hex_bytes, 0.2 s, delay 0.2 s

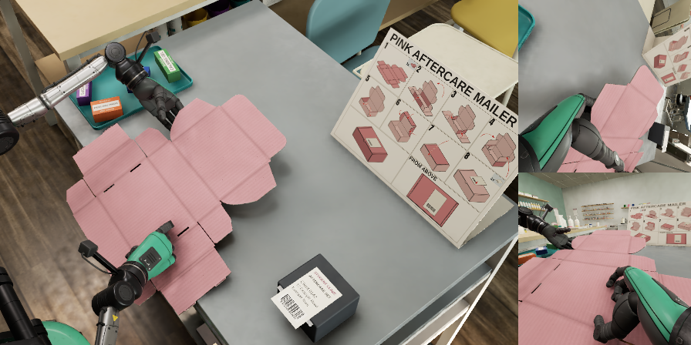R -243 1065 677, -24 71 67, 78 -27 56, 37, tips 14 11 114, 15 83 115, 6 43 74, -10 40 66, -21 39 60. L -194 986 950, 45 12 -89, -51 -78 -36, 96, tips 15 12 123, 21 -102 125, 4 -106 125, -13 -107 122, -28 -104 102. Base. Camera 1895, 0 78 63, 100 0 0

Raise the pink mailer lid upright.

9B370C8838685C16AE9A58008008008008008008008008008008008008008008008008008008008008000008008008007FE7EF7F9800800800800800800800800800800800800
